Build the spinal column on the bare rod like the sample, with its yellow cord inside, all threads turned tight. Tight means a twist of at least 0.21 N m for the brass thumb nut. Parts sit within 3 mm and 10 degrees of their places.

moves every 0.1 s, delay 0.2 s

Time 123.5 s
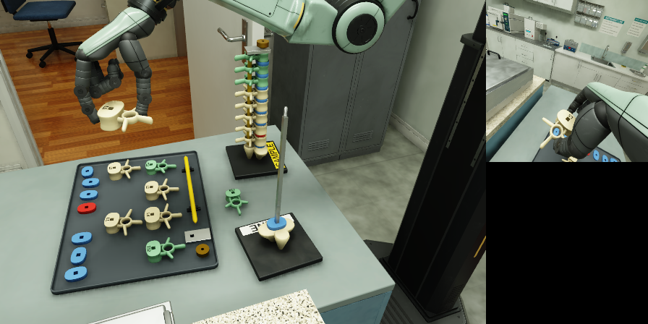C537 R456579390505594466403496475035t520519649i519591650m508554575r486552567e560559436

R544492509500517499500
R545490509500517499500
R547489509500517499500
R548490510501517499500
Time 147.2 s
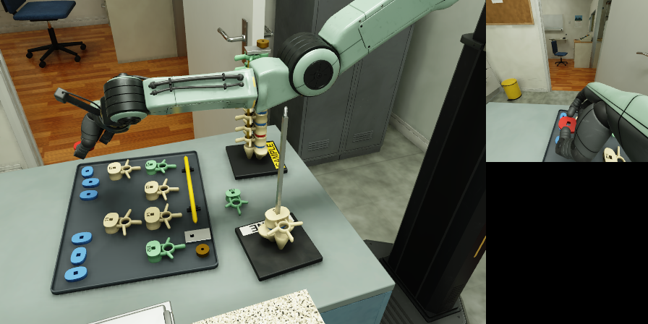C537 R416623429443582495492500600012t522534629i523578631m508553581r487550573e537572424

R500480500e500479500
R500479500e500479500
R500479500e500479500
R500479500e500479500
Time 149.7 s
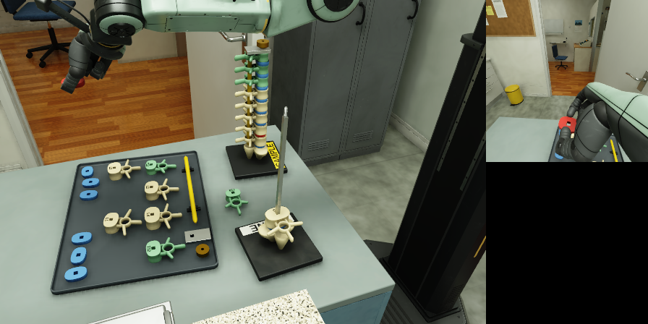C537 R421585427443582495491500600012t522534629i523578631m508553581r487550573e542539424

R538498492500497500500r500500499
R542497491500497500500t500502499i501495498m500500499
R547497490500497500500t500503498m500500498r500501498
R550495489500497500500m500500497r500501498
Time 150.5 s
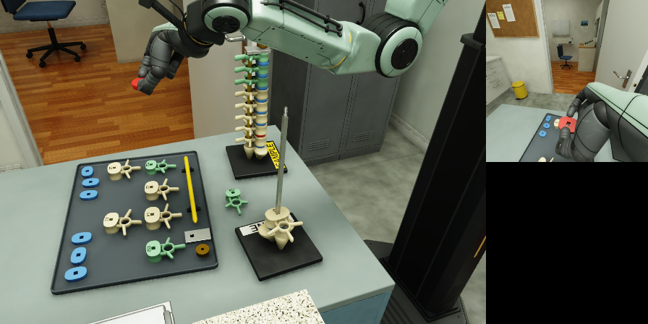C537 R461582418443582489481500598012t522533629i524577630m508553579r487551570e574566428

R552490490500496499500
R552490490500497499500
R552492489500497500500
R551494489500496500500
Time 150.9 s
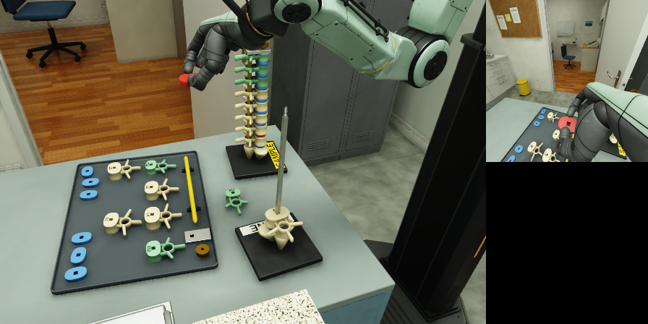C537 R484577414444582486475500597012t522533629i524577630m508553578r487551570e590573431

R551496488500496499500
R552498487500496499500
R551502485500496499500
R548507485500496499500
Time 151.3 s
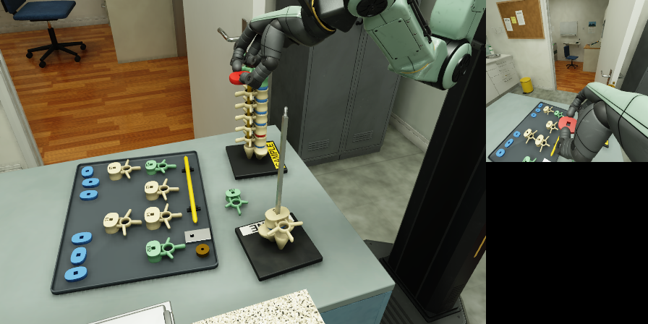C537 R507574409445582483470500595012t522533629i524577630m508553578r487551570e605577436

R540509487500497499500
R529508490500498499500
R517506493
R507503496
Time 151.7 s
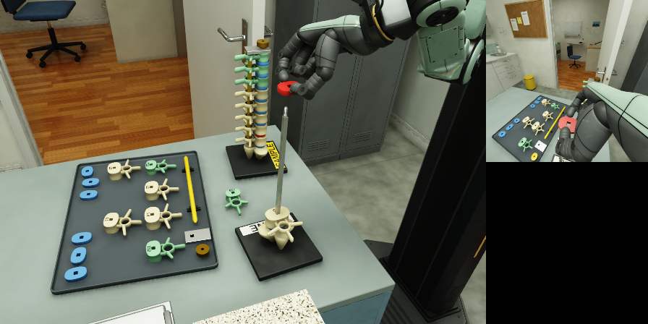C537 R527577403446582480465500594012t522533629i524577630m508553578r487551570e616578444

Rt500503499
Rt500502499i500497499m500500501
Rm500500502r500500502
R497500498498500499500m500500503r500499502
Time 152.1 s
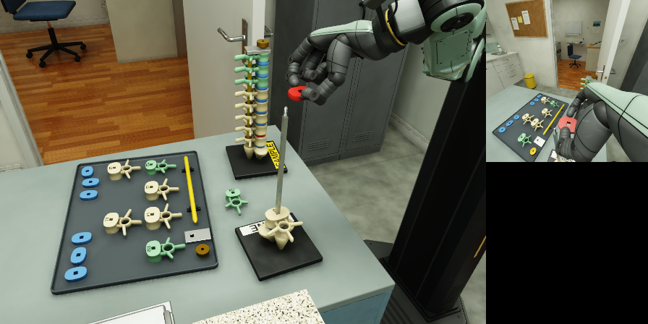C537 R530578402447582480465500594012t522533629i524577630m508553578r487550570e618578445

R490501493495500498500r500499502
R486502490494501498500
R486503490494501498500
R489504493495501498500
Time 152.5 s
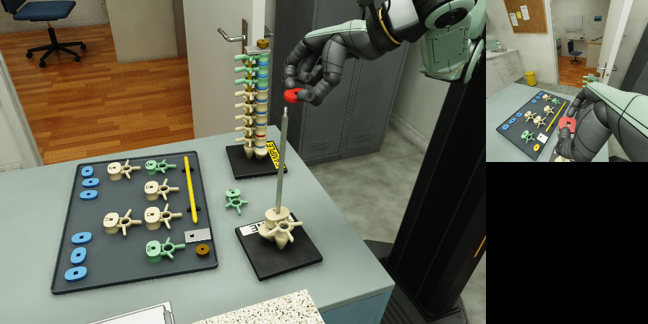C537 R526579399448582475465506594012t522533629i523577630m508553581r487550572e615578442

R495506497497500499500
R500508500
R501510501500500500500
R500513500
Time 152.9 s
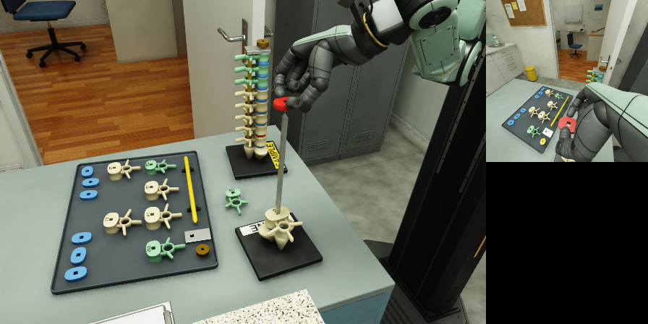C537 R523581397450582471466512593012t522533629i523577630m508553581r487550572e614578442

R500516500
R500520500
R500525500
R501532500
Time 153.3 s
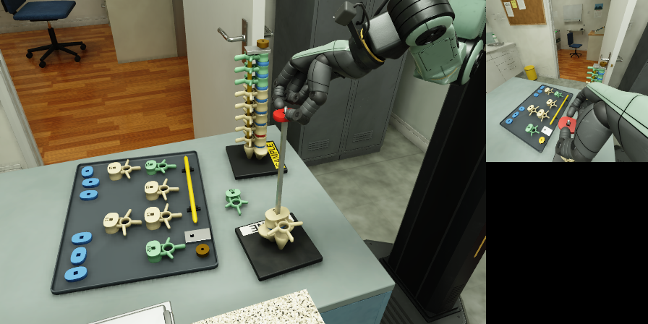C537 R523587397450582472466511593012t522534629i523577631m508553581r487550572e616578443

R501540500
R500545500
R500548500
R500549500r500500501
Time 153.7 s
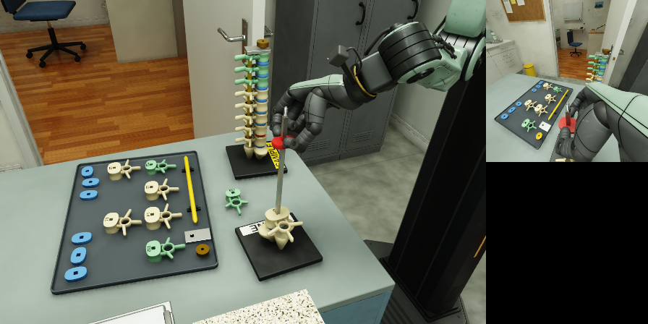C537 R523606397450582472466511593012t522534629i523577631m508553581r487550572e620578449

R501549500i501496499
R501548500t501503499m500500499r500501499
R500546500i501495498m500500498
R500541500r500501497
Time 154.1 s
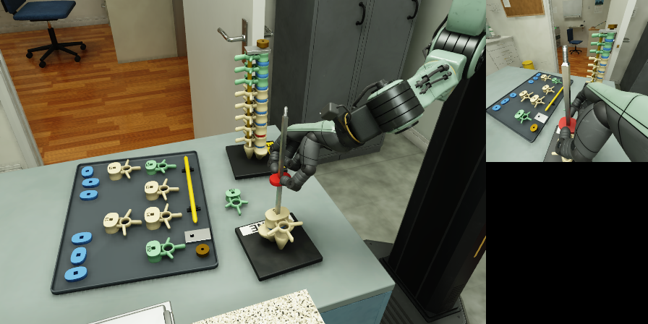C537 R523626397450582472466511593012t523534629i524577631m508553581r487550573e622578451

R501531500m500500498
R501522500t500504498
R500514500
R500507500
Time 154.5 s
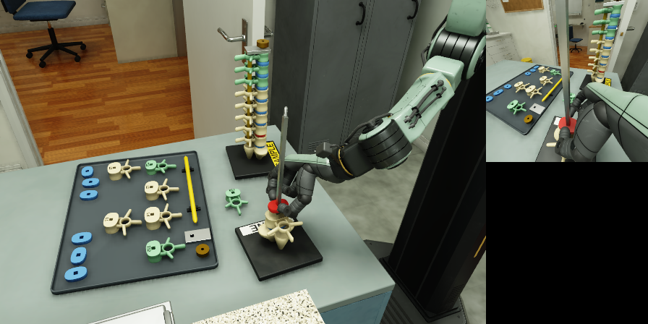C537 R524642397450582472466511593012t523533629i524577631m508553579r487551570e621578450

Rt499503499i500496499m500500499
R500500500t499502499i500497499m500500501r500500501
Rt500502499m500500502r500499502
Rm500500503
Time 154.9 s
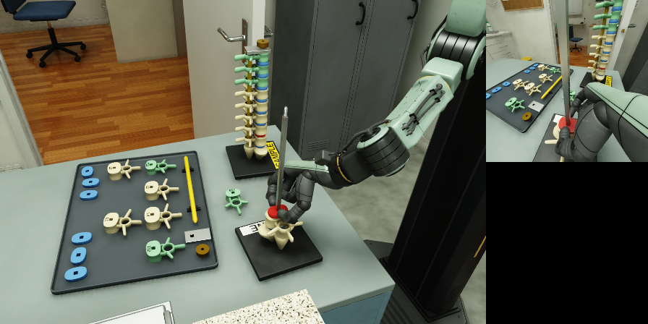C537 R524645397450582471466512593012t523533629i523577631m508553578r487551570e620578449

Rt500501499i500498499m500500501r500500501
Rt499500500i500499500m500500498r500501499
Rt500499500i500501500
hold
Rt500498500i500502500r500500499
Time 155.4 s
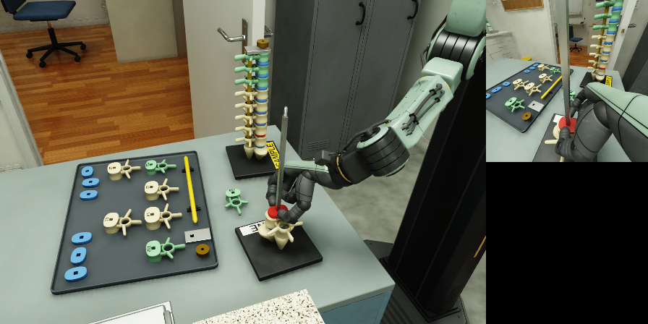C537 R524645397450582471466512593012t523533629i523577631m508553580r487550571e620578449

Rt500498500i500502500
Rt500495500i499506500m500500502r500499502
Rt500497500m500499506r500498505
Rm500500507r500499506
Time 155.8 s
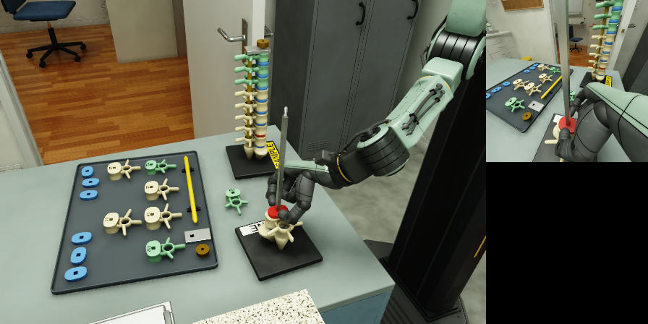C537 R524645397450582471466512593016t523531629i523579631m508553578r487551570e620578449

Rt500500499m500500507r500499506
R502495500m500500505r500499505
R506485502m500500504
R511480504
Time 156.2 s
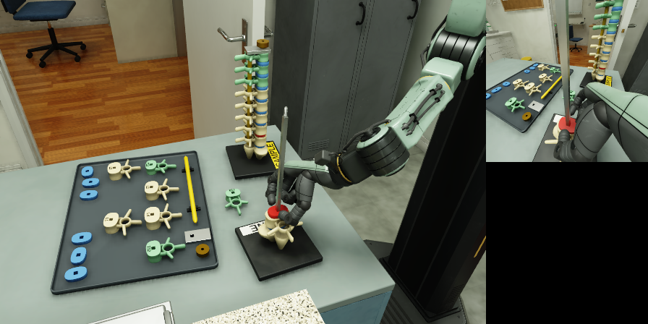C537 R524645397450582472466512593020t523529629i522584631m508553586r487549577e620578449

R515482506
R513489505
R506496502
hold
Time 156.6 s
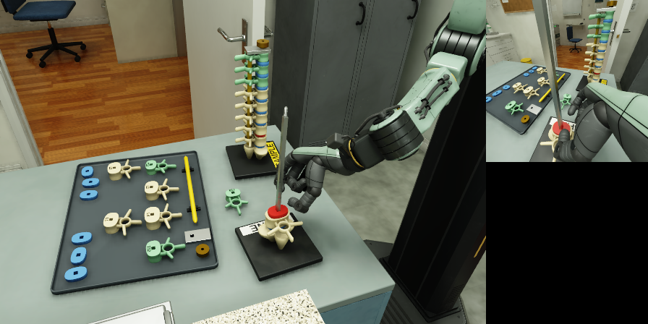C537 R529637399450582472466512593020t523529628i522584631m508553589r487548579e625578455

hold
R500500500
Rt500500501i500501501
Rt500495509i498508510
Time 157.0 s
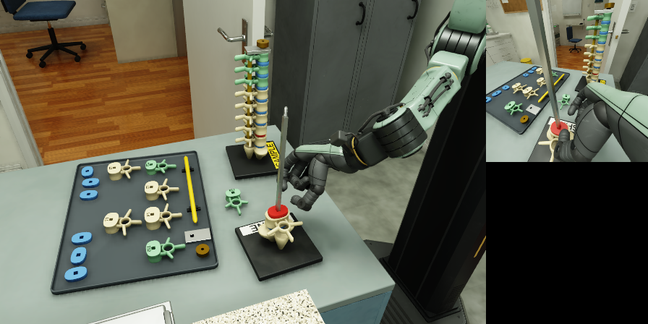C537 R529637399450582472466512593020t523529628i522584631m508553589r487548579e625578455

Rt500481518i497523518
Rt501468519i497531517
Rt499468511i499531506
Rt498476502
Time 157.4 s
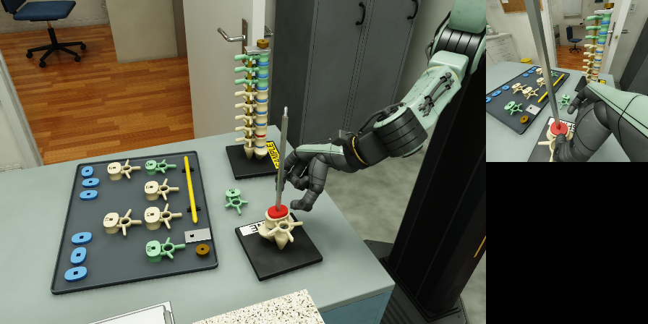C537 R530637399450582471466512593040t523518642i520600646m508553589r487548579e625578455

Rt497488498i501508498
hold
hold
hold
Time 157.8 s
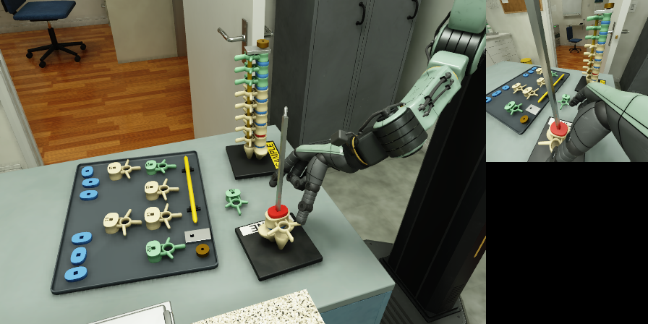C537 R530637399450582471466512593082t521488648i519625648m508553589r487548579e625578455

Rt499500500
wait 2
R495499502501496499500t500506501i500493502
R490498504502492498500t500510501i500490502
R490495506503489497500t500512501i500487501
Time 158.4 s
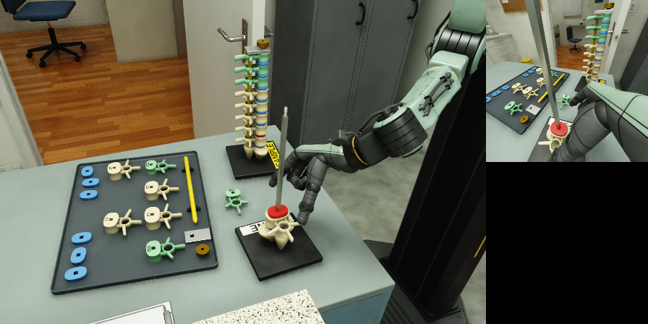C537 R529637399450582471465511593083t520487648i520625648m508553589r487548579e625578455

R491492507504486496500t500511500i500489500
R492490507505485495500t500511500i500490500
R494488507506484495500t500511500i500490500
R496488507506484495500t500506500i500495500
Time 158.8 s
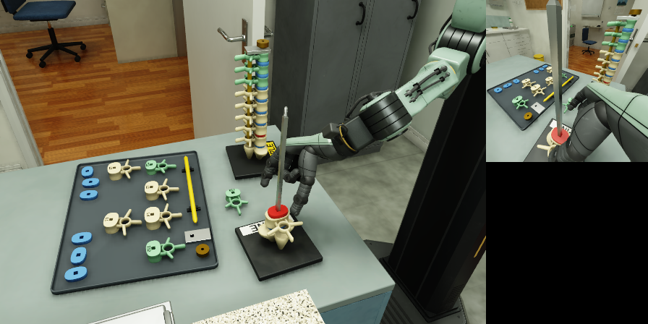C537 R525634402463587467446509584058t520503649i520608650m508553589r487548579e628577456

R497488507507485495500t500505500i500496500
R496487507507485496500t500501500i500499500
R496487508507484496500t500504500i500495500m500500499r500501499
R497487509508484496500t500501500i500498500m500500501r500500501
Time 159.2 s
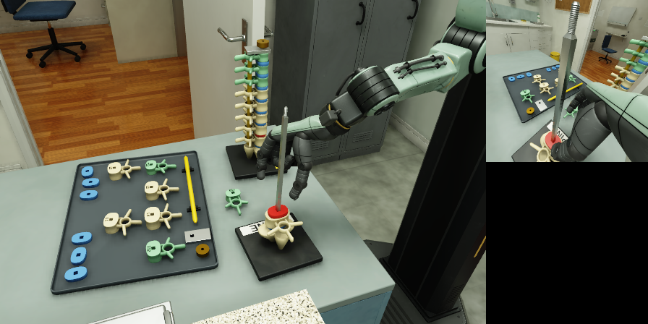C537 R524628405478593469428506569048t520510649i520602650m508553589r487548579e630577456

R496486510508485497500t500503500i500498500m500499500r499500500
R495486511508485498500t499500500i500501500m500500501r500500501
R494486513508484498500
R489485517508484498500
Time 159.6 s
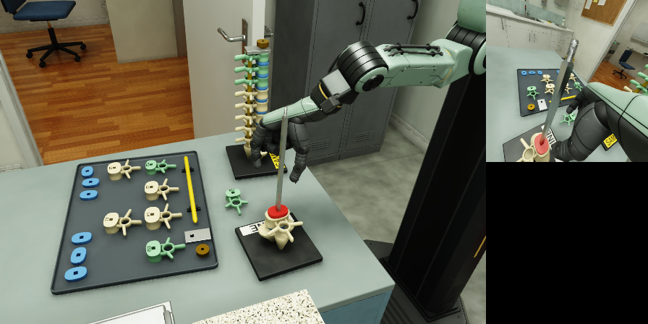C537 R523623409489596475415504553044t520512649i520599650m508552590r486548580e631577455

R483484521507485499500
R474488525503488501500
R464493528499492502500
R457501525496497503500
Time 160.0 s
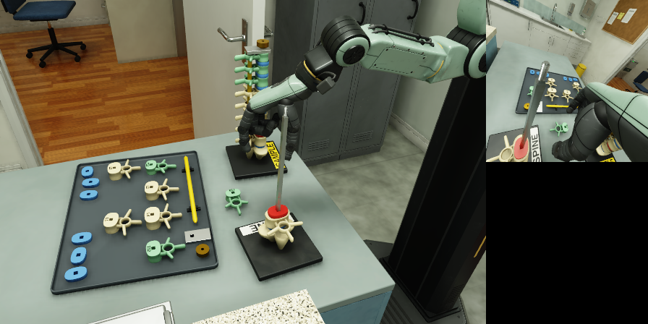C537 R515616419496598483404501530045t519512649i520600650m508553590r487548580e628578450

R453508519494501504500
R453514512494504504500t501500500
R454518506494505503500
R455521500495504503500
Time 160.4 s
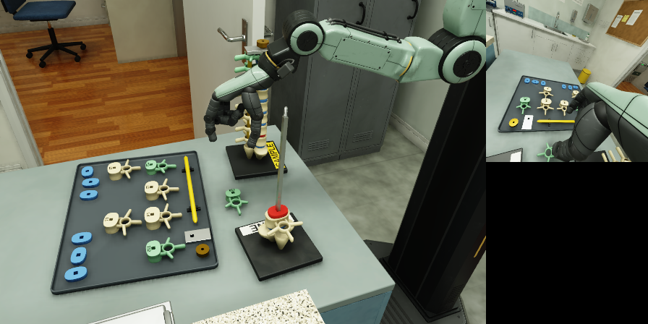C537 R497618427492597476404499528045t519512649i520600650m508553590r487549580e618578447

R455523495496502503500
R456525491497501502500
R458526488498500502500
R461525485499498502500
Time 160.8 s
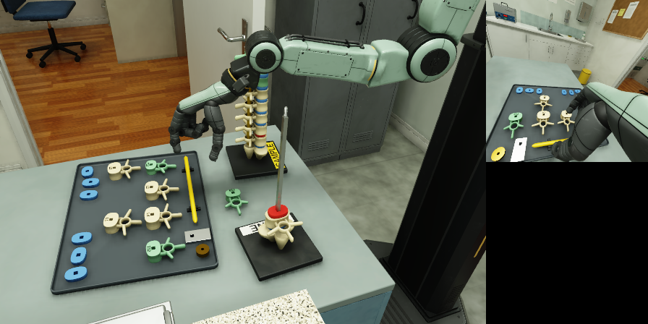C537 R474629426488594469405499532045t520512649i520600650m508553590r487549580e597576446

R466523484500497502500
R474518485501498501500
R483513488501499501500
R492507492
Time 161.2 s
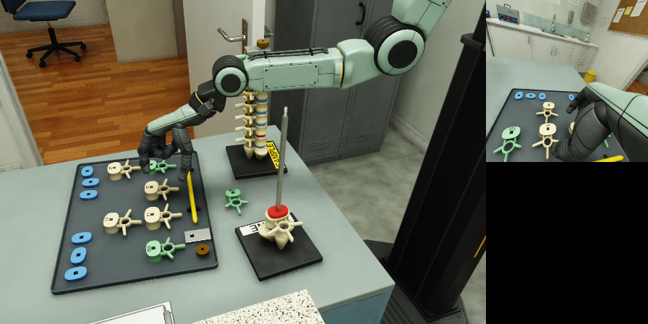C537 R460638421488594468404497529045t520512649i520600650m508553590r487549580e583572444

hold
hold
hold
hold
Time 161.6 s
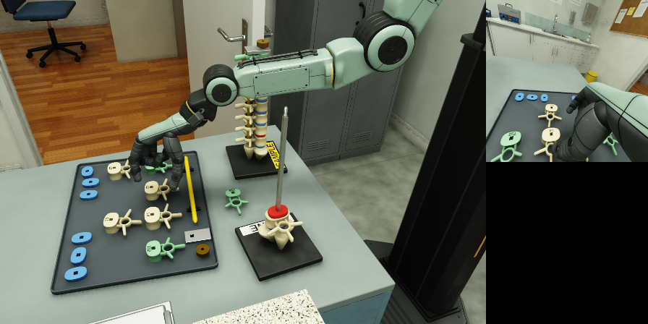C537 R457640419487594468404497528045t520512649i520600650m508553590r487549580e577569442

R500500500
R500502500
R500508500e499508500
R500516500e500517500
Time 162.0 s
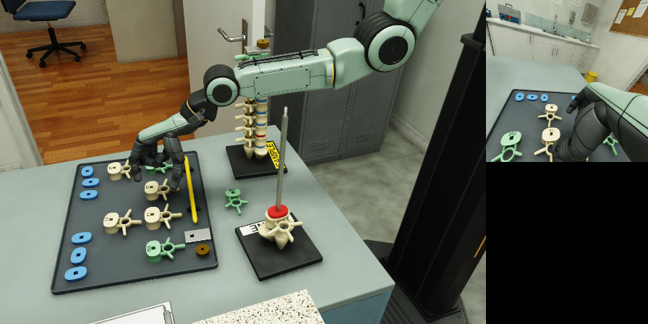C537 R457641419487594468404496528045t520512649i520600650m508553590r487549580e577569442

R500521500e500521500
R500519500e500520500
R500513500e500516500
Re500508500
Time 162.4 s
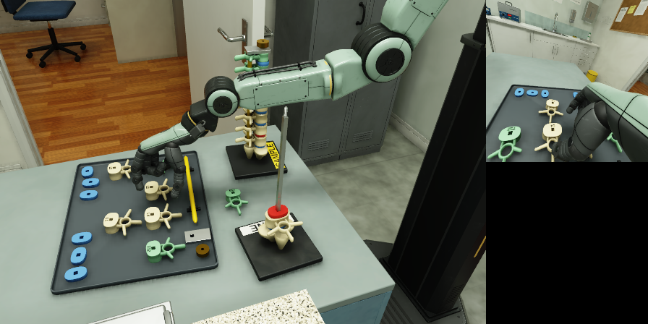C537 R457648419487594468404496528045t520512649i520600650m508553590r487549580e577575442

hold
R500500500
hold
hold
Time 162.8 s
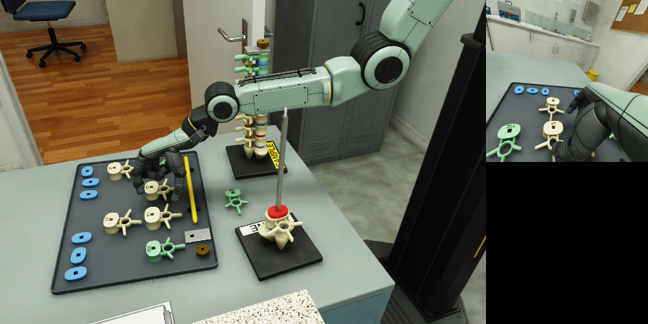C537 R457650419487594468404496528045t520512649i520600650m508553590r487549580e578579442

R499506493500499500500
R497512488500498500500
R497517488
R498521490500499500500
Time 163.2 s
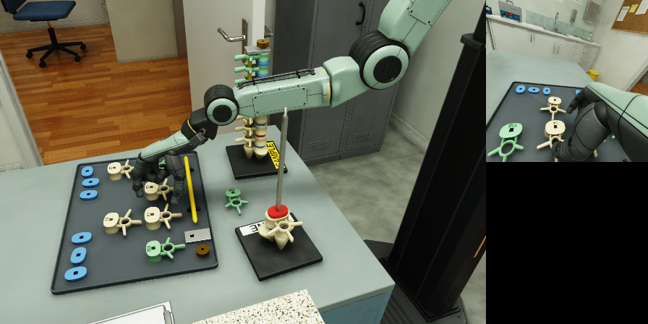C537 R456652417488594468404496527045t520512649i520600650m508553590r487549580e577579442

R499521494
R500518499
R500513500
R500509500
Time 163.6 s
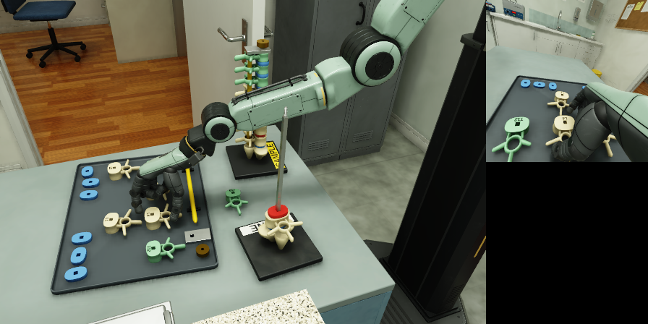C537 R455662413488594468403497526045t520512649i520600650m508553590r487549580e570576440

R500505500
hold
hold
Rt500502500i500499500
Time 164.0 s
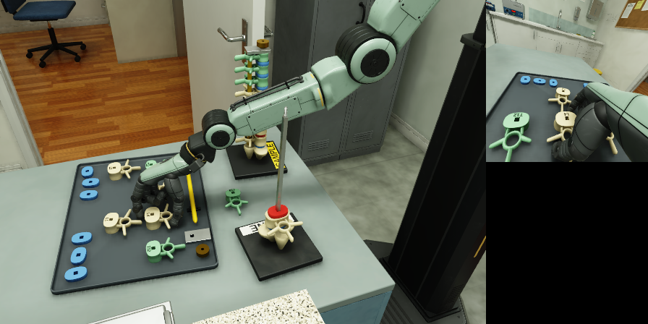C537 R455664413488594468403497526045t520512649i520600650m508553590r487549580e569575440

Rt500505500i500495500
hold
Rt500505500i500495500
Rt499504500i499495500
Rt499504500i499495500
Rt500499500i500499500
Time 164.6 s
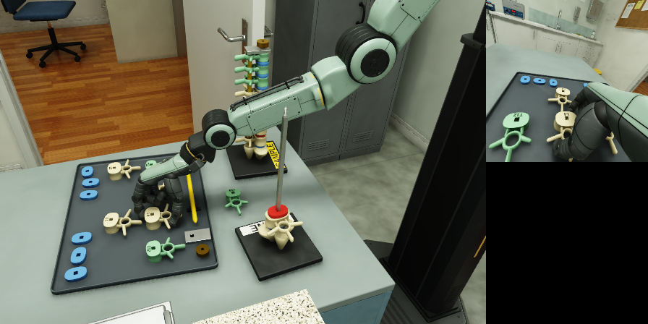C537 R455664413488594468403497526038t520517649i520595650m508553590r487549580e569575440

Rt500505499i501495499m500500499r500500499
Rt501511499i502489499m500499496r500500496
Rt501516498i502485498
R500498500m500500496r500500496
R500492500t501517498i501484498m500500496r500500497
R501484501m500500496r500500497
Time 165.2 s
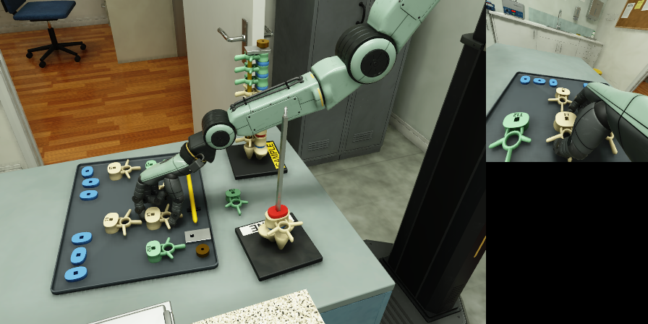C537 R455664413488594468403497526034t520518649i520592650m508552587r487549577e569575440

R505476502500503500500m500500496r500500497
R511473504500507500500m500500496r500501497
R523479510499512500500
R537489517499516500500m500500496r500501497
